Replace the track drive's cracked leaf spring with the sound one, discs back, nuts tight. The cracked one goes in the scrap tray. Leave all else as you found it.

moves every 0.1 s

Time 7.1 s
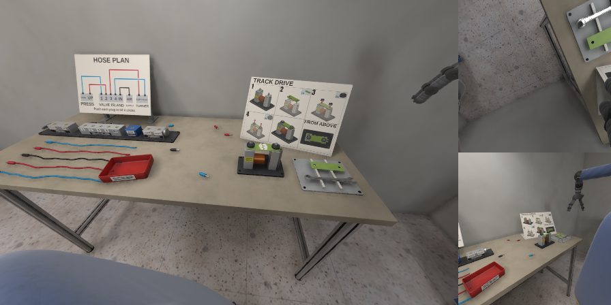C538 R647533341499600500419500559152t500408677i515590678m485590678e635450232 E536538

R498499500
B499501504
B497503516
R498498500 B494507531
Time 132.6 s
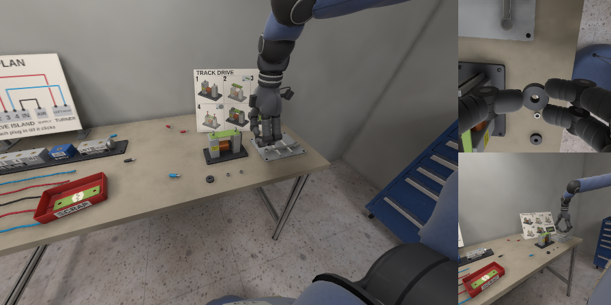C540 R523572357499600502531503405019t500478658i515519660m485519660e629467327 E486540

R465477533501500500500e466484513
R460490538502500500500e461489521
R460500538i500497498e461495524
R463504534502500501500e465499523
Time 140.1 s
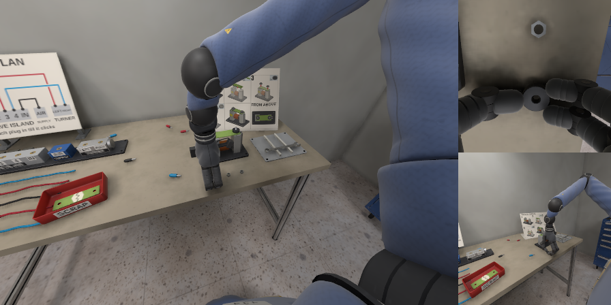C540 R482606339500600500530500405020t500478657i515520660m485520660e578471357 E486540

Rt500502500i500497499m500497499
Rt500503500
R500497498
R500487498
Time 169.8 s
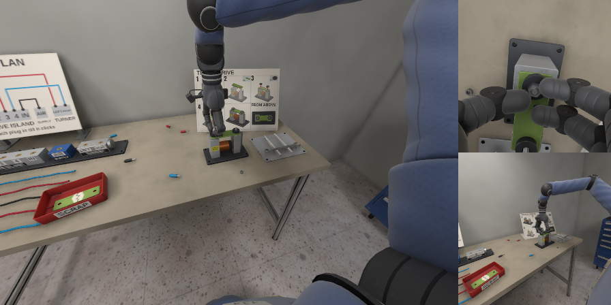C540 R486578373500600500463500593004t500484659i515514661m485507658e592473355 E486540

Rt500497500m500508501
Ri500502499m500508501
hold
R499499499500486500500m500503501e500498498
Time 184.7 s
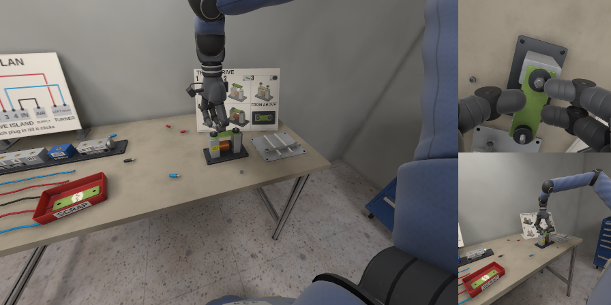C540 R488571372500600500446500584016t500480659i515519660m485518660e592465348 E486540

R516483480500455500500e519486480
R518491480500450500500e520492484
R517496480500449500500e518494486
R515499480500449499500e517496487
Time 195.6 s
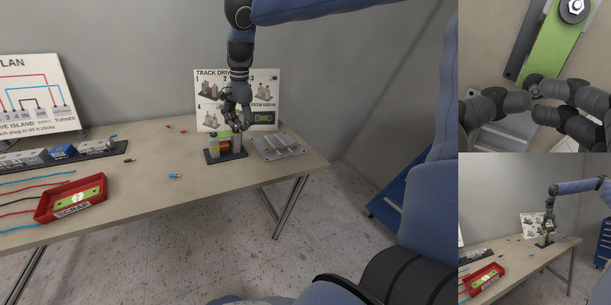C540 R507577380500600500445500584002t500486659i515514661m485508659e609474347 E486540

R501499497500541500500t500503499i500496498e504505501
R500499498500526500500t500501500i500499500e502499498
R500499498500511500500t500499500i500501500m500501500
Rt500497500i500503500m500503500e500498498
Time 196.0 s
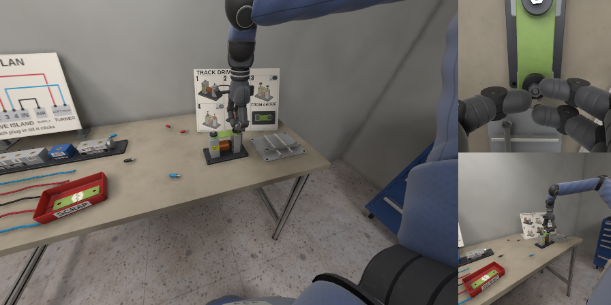C540 R508577380500600499475501597003t500485659i515514661m485508658e610473347 E486540

R499499499t500496500i500504500m500505500
Rm500506500
Ri500501500m500505501
R499499499500493500500i500500499m500504501
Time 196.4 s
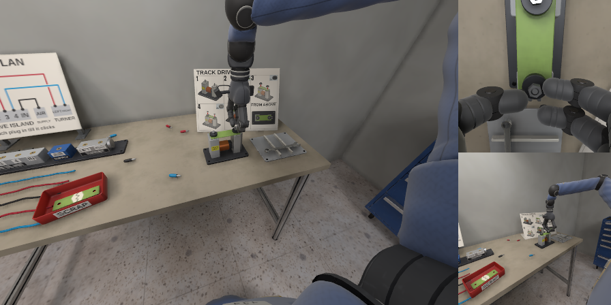C540 R508577380500600499474501597012t500482659i515517661m485514659e610473346 E486540

R498499500501474500500
R498499501501458500500e497495498
R497498501500451499500m500501501
R497498501500451499500e496494498
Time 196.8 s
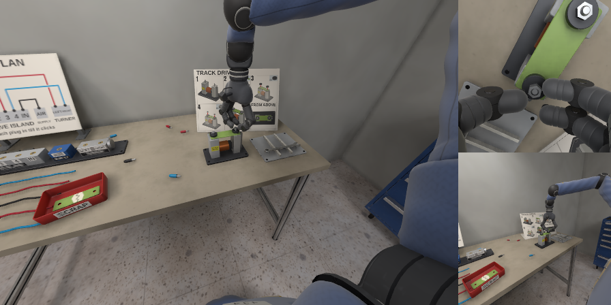C540 R507577381500600500424501565013t500481659i515517660m485516660e608471346 E486540

R497499501500451500500t500501500
R497499500500451500500e497495497
R496498499500450500500
R496498499501450500500e496493496
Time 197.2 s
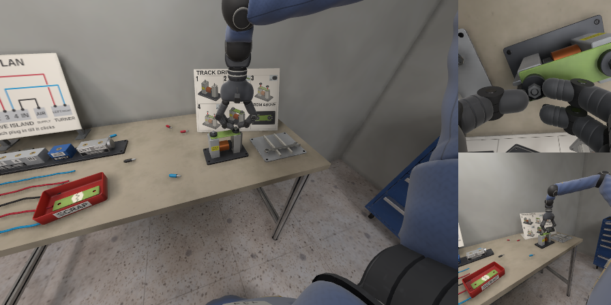C540 R506577381500600499400500499012t500482659i515517660m485516660e606468344 E486540

R496499499501451500500e496493496
R497499498500451500500e496493496
R497498497500451500500
R497498496500450500500e497494496
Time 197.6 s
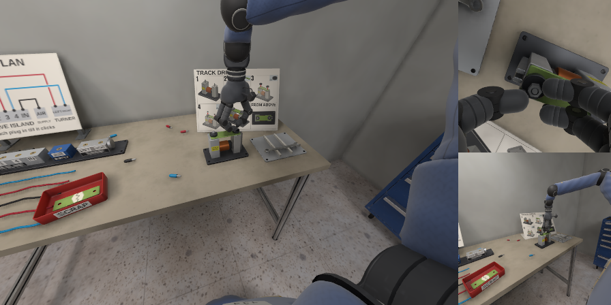C540 R505577381500600499426499433012t500482659i515517660m485516660e604465342 E486540

R497499496501449500500e496493495
R497499496501449500500e496493494
R499499495500450500500e497493494
R499498495500450500500
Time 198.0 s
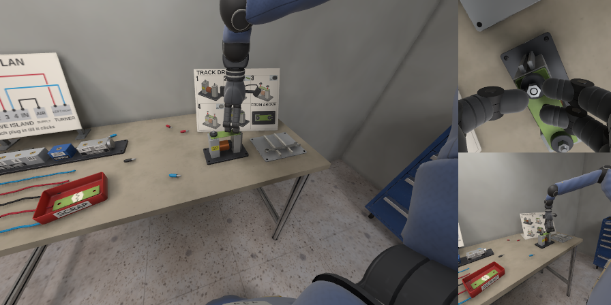C540 R504577379500600499490499401012t500482659i515517660m485516660e603461339 E486540

R500498496501451500500
R500499496501451500500e499494494
R501499496500451500500e497492493
R501498496500451499500e498492493
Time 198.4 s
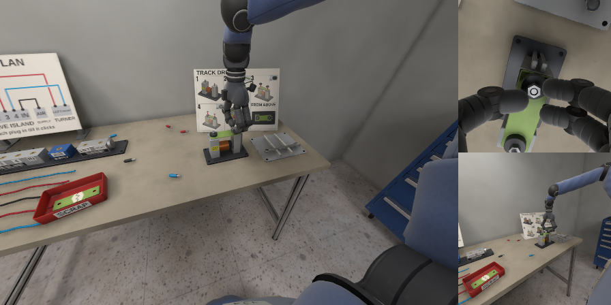C540 R504577378500600499558500419012t500482659i515517660m485516660e602457337 E486540

R501498497500450500500e499494494
R502499497500450500500
R503499498500451500500e500494493
R503499498501451500500
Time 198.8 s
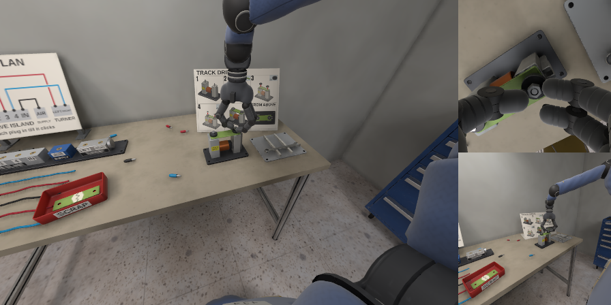C540 R505577378500600499597500478012t500482659i515517660m485516660e601454333 E486540

R503498499501451500500e499493492
R502498499500451500500
R502499500500451499500
R502499501500451500500t500501500i500499500m500499500e496493493
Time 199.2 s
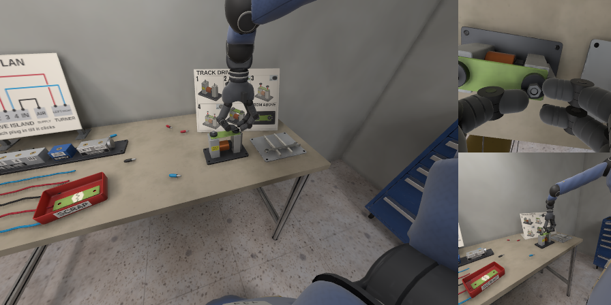C540 R507577378500600499588500547012t500482659i515517660m485516660e600451330 E486540

R501498500500461500500t500505500i500495500m500495500
R500498499501479500500e504503502
R500499499501493500500t500504500i500495500m500495500
Rt500499500i500499500m500495500
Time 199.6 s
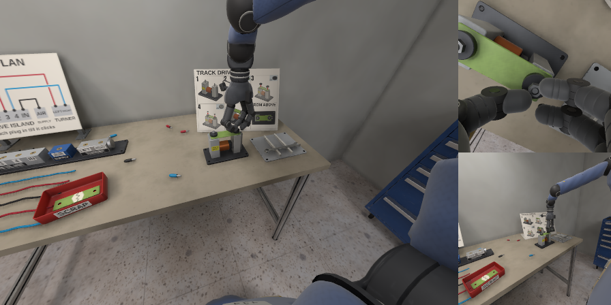C540 R507577378500600500571500570004t500485660i515513661m485511660e600450329 E486540

Rt500499499m500495500
Rt500503498i500498499m500500499
Rt500505497i500497498m500500498
R498499498500512500500t500507496i500495497m500499498e510516514
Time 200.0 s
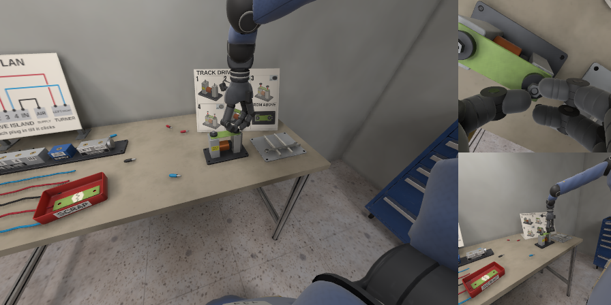C540 R507577378500600500572500569003t500485659i515513661m485509659e600450330 E486540

R497499498500530500500e513523520
R497499498499543500500i500493497m500498499
R497499498500549500500t500506497
R496499498500550500500e503509508
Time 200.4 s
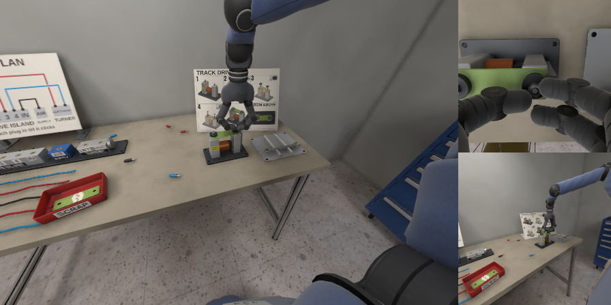C540 R506577377500600500599500514002t500486659i515514661m485507658e603457336 E486540

R497499499500550500500e502508507
R497499499500550500500
R497499500500550500500e502510509
R497499500500549500500
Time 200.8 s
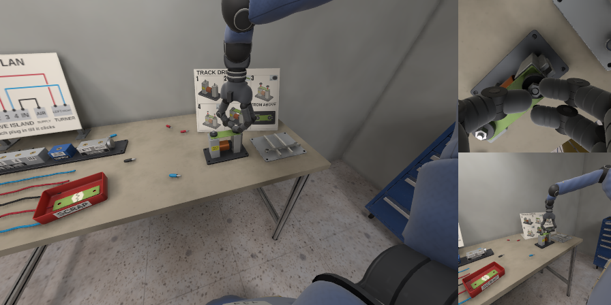C540 R505577378500600500583500445002t500486659i515513661m485507658e604460339 E486540

R497499500500549500500e501508508
R498499501500550500500
R498499501500550500500e502509508
R499499501500548500500
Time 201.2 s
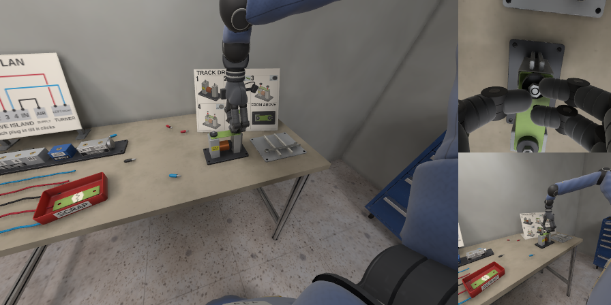C540 R504577379500600500526500403002t500486659i515513661m485507658e604464341 E486540

R499499501500547500500e503509507
R499499501500546500500e500502502
R500499501500547500500e501501500
R500499501500548500500
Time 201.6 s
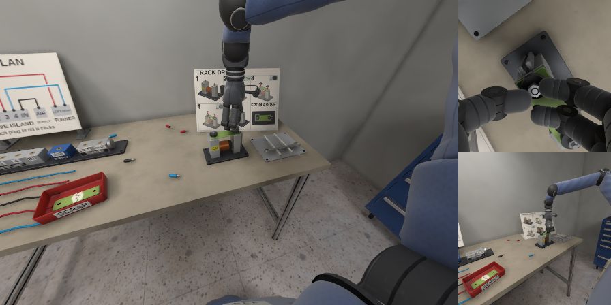C540 R504577380500600500459500409002t500486659i515513661m485507658e604465343 E486540

R501499501500549500500e505509506
R501499501500550500500
R501499500500550500500e506509505
R502499500500549501500
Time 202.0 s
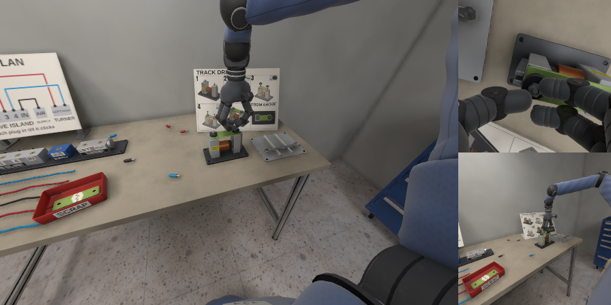C540 R505577381500600500409500459002t500486659i515513661m485507658e605468345 E486540

R502499499500549500500e507509505
R502499499500549500500
R502499498500550500500e505508504
R502499498500549500500
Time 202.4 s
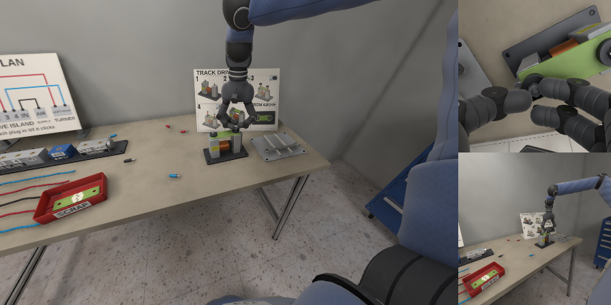C540 R506577381500600500405500530002t500486659i515514661m485507658e608471346 E486540

R501499497500549500500e505508504
R501499497500549500500
R501499497500550500500e505508503
R501499496500550500500
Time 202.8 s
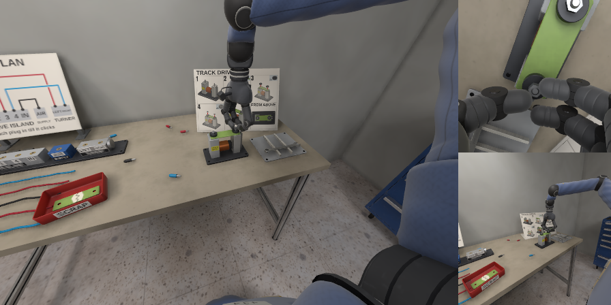C540 R507577380500600500448500585002t500486659i515514661m485507658e609474348 E486540

R500499497500540500500t500503498i500496498e504504501
R499499498500522500500t500499500i500499500e501498498
R499499499500508500500t500498500i500502500m500502500
Rt500497500i500504500m500503500
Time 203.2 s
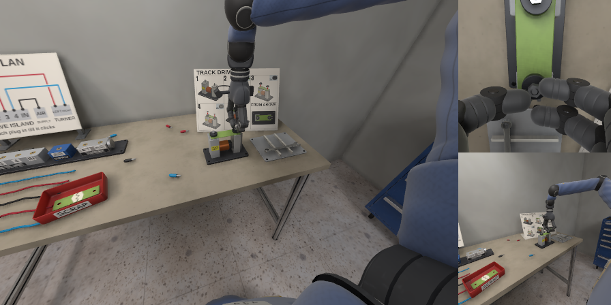C540 R508577380500600499475500597004t500484659i515514661m485508658e610474347 E486540

Rt500496500i500505500m500505500
Ri500502499m500507501
Rt500499500m500506502
R499499499500489500500t500500499e500497498
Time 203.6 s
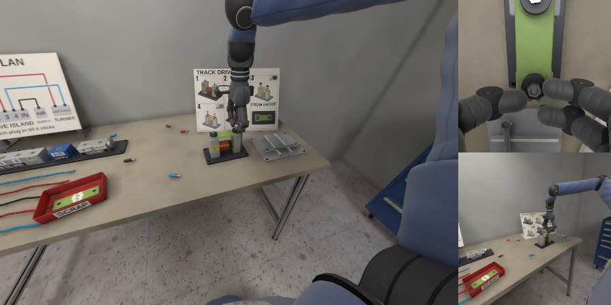C540 R508577380500600499474501596012t500481659i515517660m485515659e610474347 E486540

R498499500500470500500t500501499m500502501
R497498500501456500500
R497498501501451500500m500501501e497495497
R498499501500451500500
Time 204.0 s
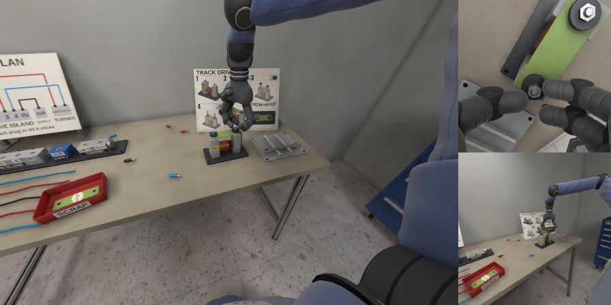C540 R507577381500600500422500563012t500482658i515517660m485516660e609471346 E486540

R497499500500451499500e496493497
R496499500500451500500
R496498499501450500500e496493497
R496498499501450500500e496493496
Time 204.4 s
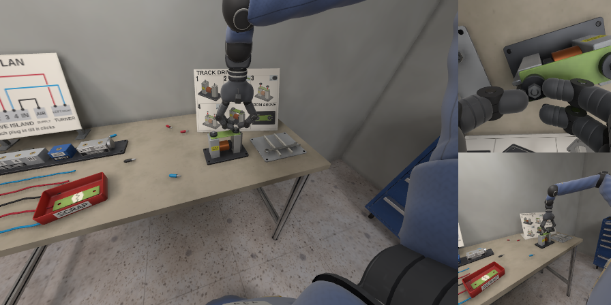C540 R506578381500600500400500495012t500482658i515517660m485516660e607468344 E486540

R496498498501451500500e495493496
R497499497500451500500e496495497
R497499497500451500500
R497499497500450500500e496494496
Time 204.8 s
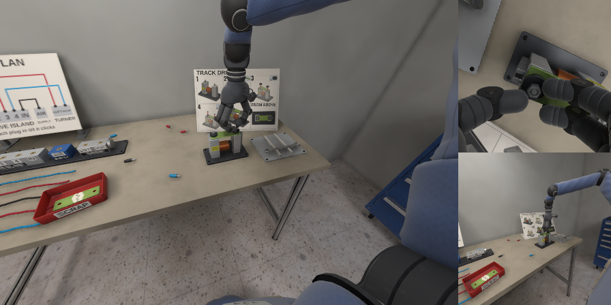C540 R504578381500600499428499431012t500482658i515517660m485516660e605465343 E486540

R497499496500449500500
R498498495501449500500e496492494
R499498496501450500500e497492494
R499498496501450500500e498493494
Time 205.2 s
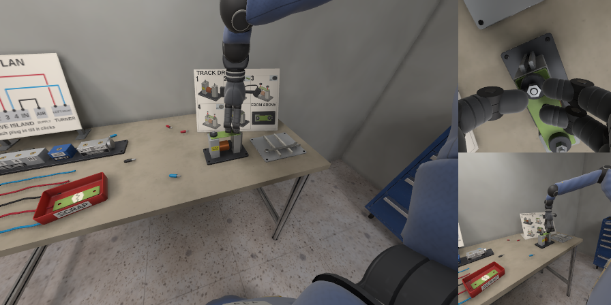C540 R504578379500600500494500400012t500482658i515517660m485516660e603461340 E486540

R500499496500451500500e498495495
R501499496500451500500e499494494
R501498496500451500500e499494494
R501498496501451500500e499494494
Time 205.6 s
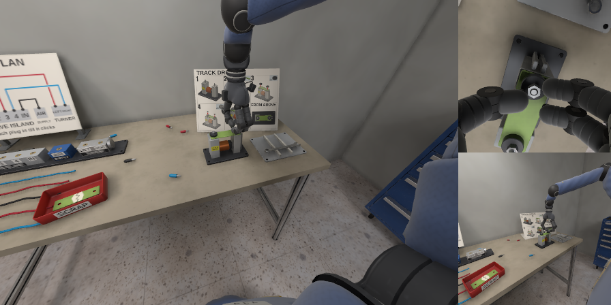C540 R505578378500600499561499421012t500482658i515517660m485516660e602458337 E486540

R501499497501450500500e499494494
R502499497500450500500
R503499497500451500500e499494493
R502498498500451500500
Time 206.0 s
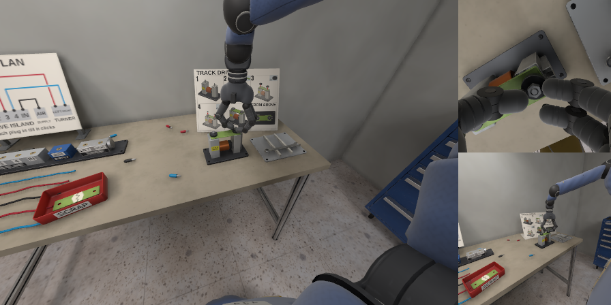C540 R506578377500600499598500481012t500482658i515517660m485516660e601454334 E486540

R503498499501451500500
R502498500501451500500e498494493
R503499500500450500500
R502499500500452499500t500502500i500497500m500497500
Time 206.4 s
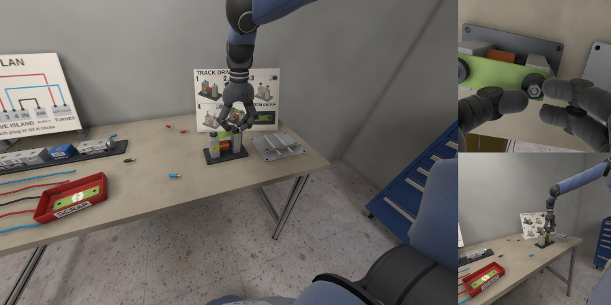C540 R507578378500600499586501551012t500482658i515517660m485516660e600451330 E486540

R501498500500465500500t500505500i500495500m500495500
R500498500500483500500i500495500m500495500e502503502
R500499499500495500500t500504500i500495500m500495500
Rt500499500i500500499m500495500
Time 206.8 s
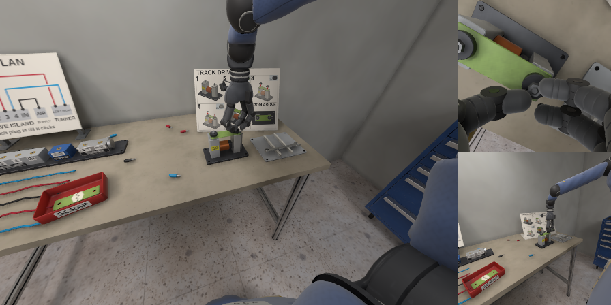C540 R507577378500600499571501570004t500485659i515513661m485510660e600451330 E486540

Rt500501498i500498498m500499499
R499499499t500503497i500497497m500499498
R499498499501501500500i500496498e503504504
R498498498501515500500t500503499i500497499e511517515
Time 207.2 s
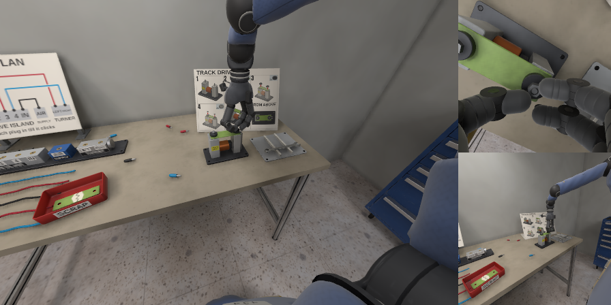C540 R507578378500600500573500568003t500485659i515513660m485508659e600451330 E486540

R497498498500534500500
R497499498500545500500t500503498i500495498
R496499498500549500500t500504498m500499500
R496500498500550500500t500505497e504511510
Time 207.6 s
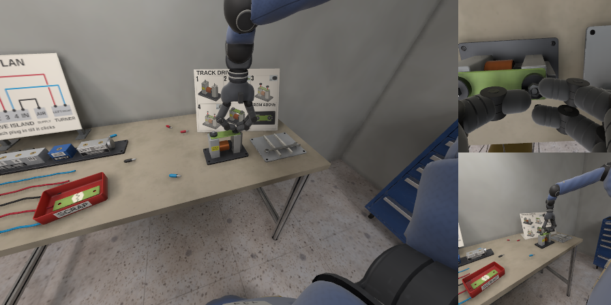C540 R506578378500600500600500510003t500485659i515513660m485508658e603458336 E486540

R496499499500550500500t500506497i500495498e503509508
R497499499500549500500e502509508
R497500500500549500500
R497500500500549500500i500494497m500499499e502509508
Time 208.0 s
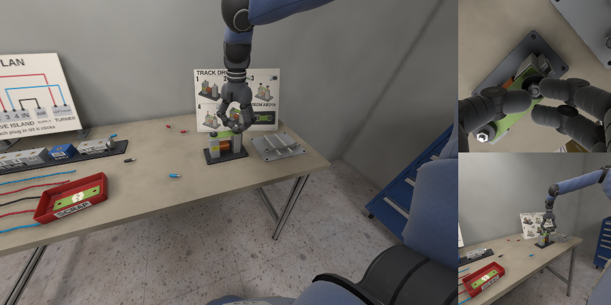C540 R505578378500600500581500442003t500485659i515513661m485507658e604461339 E486540

R497500500500550500500
R498499501500550501500e502509507
R498499501500549501500
R498499501500548500500
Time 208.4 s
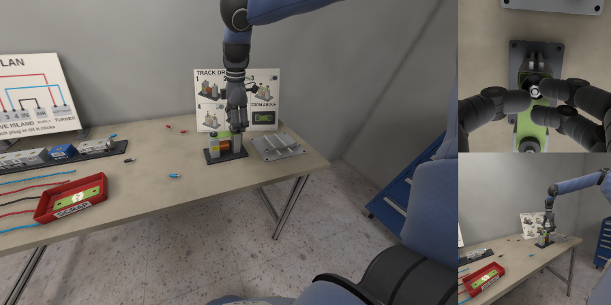C540 R504578379500600500523500403002t500485659i515513661m485507658e605464342 E486540

R499499501499547500500e500504504
R499499501500546500500e499500500
R500499501500547500500e501503502
R500499501500549500500
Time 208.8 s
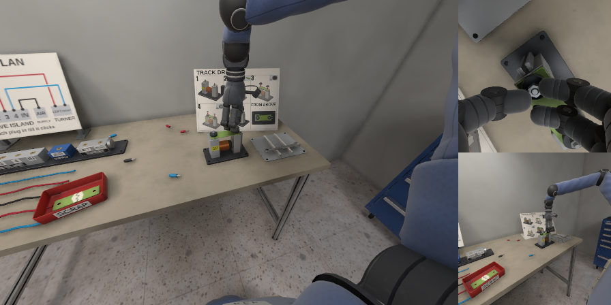C540 R504577380500600500456500410002t500485659i515513661m485507658e604465343 E486540

R501500501500550500500e505510507
R501499501500549500500
R501499500500549500500e506509505
R502500500500550500500
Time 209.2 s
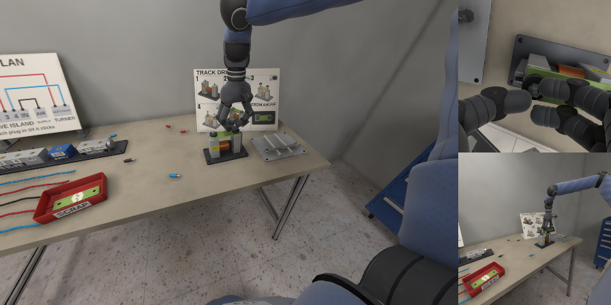C540 R505578381500600500407500462002t500485659i515513661m485507658e606468345 E486540

R502499499500549500500e506509504
R502499499500549500500
R502499498500550500500e506508504
R502499498500550500500
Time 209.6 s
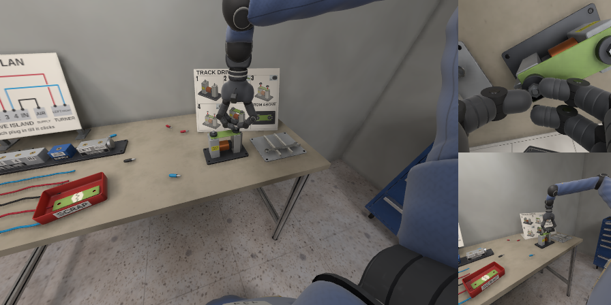C540 R506578381500600499406500533002t500486659i515513661m485507658e608472347 E486540

R502499498500549500500e506508504
R501499497500549500500
R501499497501550500500e506508503
R501499497500549500500t500505497i500495497
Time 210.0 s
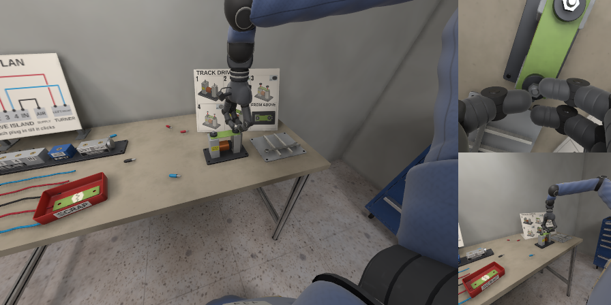C540 R507578380500600500451500587002t500485659i515513661m485507658e610475348 E486540

R500499497500536500500t500502499i500498499e503503500
R500499498500519500500t500499500i500501500e501496496
Rt500498500i500502500m500502500
R499499499500501500500t500497500i500504500m500504500
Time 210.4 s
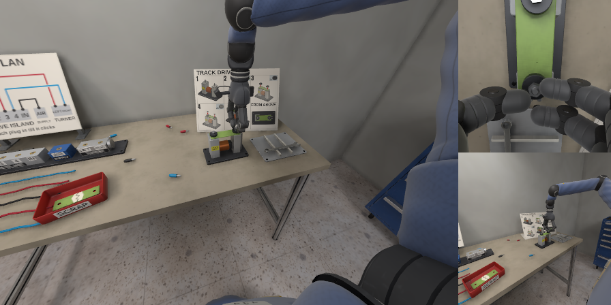C540 R508578380500600500475500597004t500484659i515515661m485508658e610474347 E486540

Rt500497500m500507501
Ri500502500m500507502
hold
R499498499500486500500m500503502e500498499
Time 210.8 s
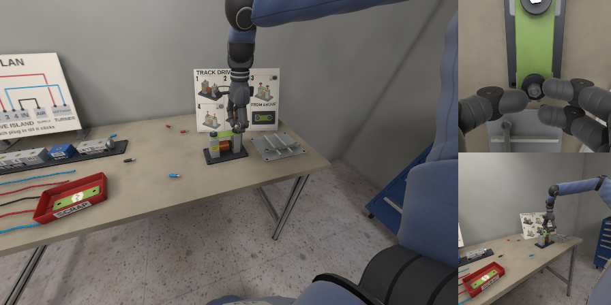C540 R508578380500600499473500596011t500482659i515517661m485515659e610474347 E486540

R498498500500466500500m500502501
R497498501501454500500e497495497
R497499501501451500500i500499499
R497499501500451500500e496494497
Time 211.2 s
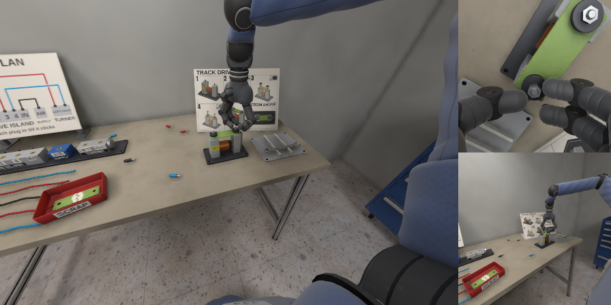C540 R507578381500600500420500560012t500482659i515517660m485516660e609471346 E486540

R497499500500450499500
R497499500501450499500
R496498499501451500500e497495497
R496498498500451500500e496493496
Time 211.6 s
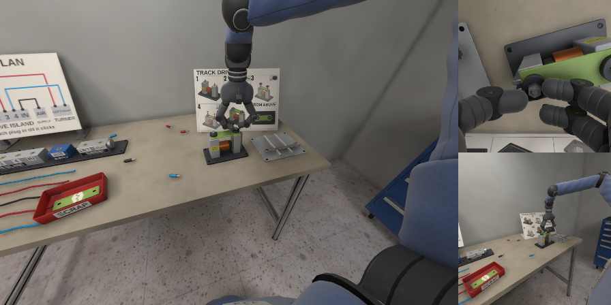C540 R505578381500600500400500492012t500482659i515516660m485516660e606468345 E486540

R496498498500450500500e496493496
R497499498500451500500e496494497
R497499497500451500500
R498499496501450500500e497494495
